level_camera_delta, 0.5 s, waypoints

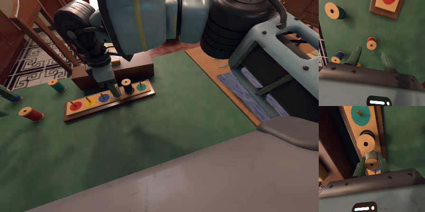R -171 308 273, 0 100 -1, 37 0 -93, 33. L -452 258 175, 0 100 0, 38 0 -93, 57. Base. Camera 1138, 0 84 54, 100 0 0

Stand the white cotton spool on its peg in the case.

R500500500500500500515 L500500500 B500500500
